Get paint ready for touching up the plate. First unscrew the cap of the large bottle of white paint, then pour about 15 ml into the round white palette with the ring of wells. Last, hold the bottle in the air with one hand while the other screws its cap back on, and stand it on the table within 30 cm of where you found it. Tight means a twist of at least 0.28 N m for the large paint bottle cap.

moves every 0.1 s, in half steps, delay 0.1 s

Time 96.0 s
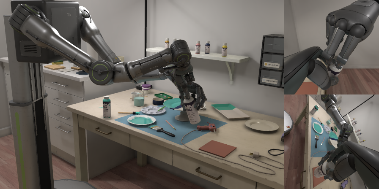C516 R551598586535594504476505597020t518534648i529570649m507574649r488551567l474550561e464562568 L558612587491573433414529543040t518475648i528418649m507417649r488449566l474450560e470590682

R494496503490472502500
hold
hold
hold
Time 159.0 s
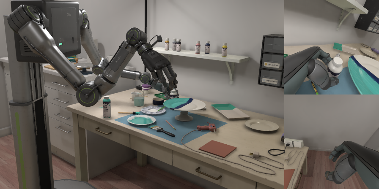C516 R529580564534594505541490409044t517525648i528587649m507587649r488548578l475547571e441596584 L556654761545567441419503442040t518478649i530422649m507419650r488449566l474450560e426602786

hold
hold
hold
hold
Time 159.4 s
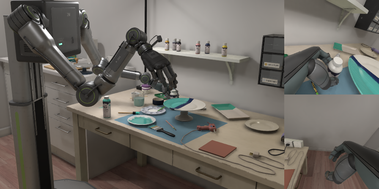C516 R529580564534594505541490409044t517525648i528587649m507587649r488548578l475547571e441596584 L556654761544567441419503442040t518478649i530422649m507419650r488449566l474450560e426602786

R497498497
R499498496
hold
hold
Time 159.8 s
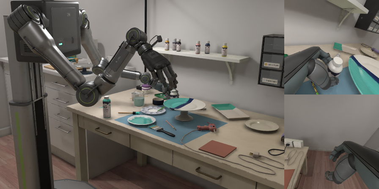C516 R529580563534594505541490409044t517525648i528587649m507587649r488548578l475547571e441596584 L556654761544567441419502442040t518478649i530422649m507419650r488449566l474450560e426602786

hold
hold
hold
hold
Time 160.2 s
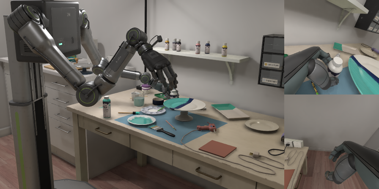C516 R529580563534594505541490409044t517525648i528587649m507587649r488548578l475547571e441596584 L556654761544567441419502442040t518478649i530422649m507419650r488449566l474450560e426602786

hold
Lt502473494i498512497m500513496
Lt499500500i500501500m500501500
Lt500501500i500499500m500499500
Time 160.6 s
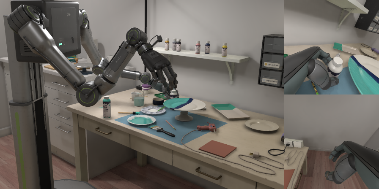C516 R529580563534594505541490409044t517525648i528587649m507587649r488548578l475547571e441596584 L556654761544567441419502442042t518479649i530421650m508418650r488449566l474450560e426602786

hold
Lt500499500i500500499
L497498497i500500499m500500499
Lt500502499i499496499m500496499r500500501
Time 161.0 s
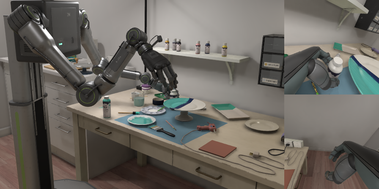C516 R529580563534594505541490409044t517525648i528587649m507587649r488548578l475547571e441596584 L556654761544567441419503442046t518482649i530419649m508417650r488449566l474450560e426602786

Li499490500m500492499r500501502l500500503
Lt499504499i499486500m500489499r500503507l501503506
Lt500505500i499488500m500490500r500502505l501503507
Lt500506500i499491500m500491500r500502508l500502504
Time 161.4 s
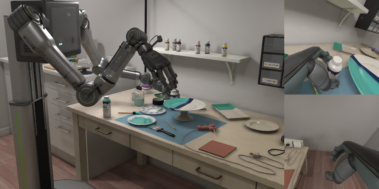C516 R529580563534594505541490409044t517525648i528587649m507587649r488548578l475547571e441596584 L556654761544567441419503442062t518485648i529405649m508406649r488451572l474452566e426602786

Lt500508500i499492500m500492500l500500502
Lt500505500r500501505l500500502
Lt500502500
Ll501500502
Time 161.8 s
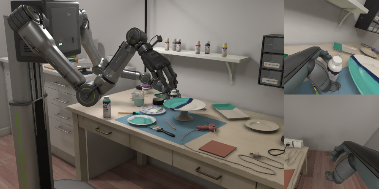C516 R529580563534594505541490409044t517525648i528587649m507587649r488548578l475547571e441596584 L556654761544567441419503442076t518492648i528398649m508398649r488452578l474453569e426602786

hold
L496494501l501500501
L493490504l500501501
L487484513
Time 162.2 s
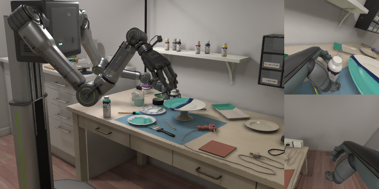C516 R529580563534594505541490409044t517525648i528587649m507587649r488548578l475547571e441596584 L555654762544567441419503442076t518491648i528397649m508398649r488453578l475453570e426602786

L481474520
L472462532
L465450542
L458444549500500500500
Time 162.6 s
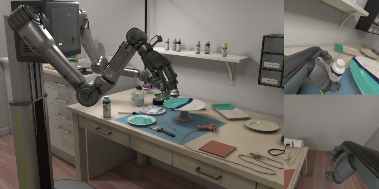C516 R529580563534594505541490409044t517525648i528587649m507587649r488548578l475547571e441596584 L551648767545567441419503442076t518491648i528397649m508398649r488453578l474454571e422598793

L458440552
L457440553
L457440550
L461448543
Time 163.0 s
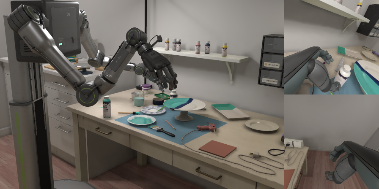C516 R529580563534594505541490409044t517525648i528587649m507587649r488548578l475547571e441596584 L545639776545568441419503442076t518491648i528397649m508398649r488453578l474454571e417591802

L472460532
L482476519
hold
hold
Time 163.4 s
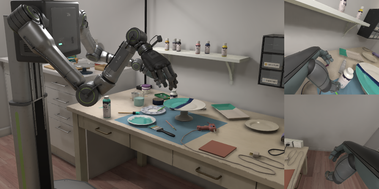C516 R529580563534594505541490409044t517525648i528587649m507587649r488548578l475547571e441596584 L541633781544567441419502442076t518491648i528397649m508398649r488453578l474454571e412582811

hold
hold
R496498499
L497496497
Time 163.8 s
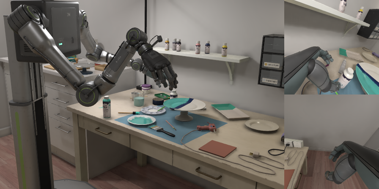C516 R529580563534594505541490409044t517525648i528587649m507587649r488548578l475547571e441596584 L541633781544567441419502442076t518491648i528397649m508398649r488453578l474454571e412581811

hold
hold
L497496497
hold
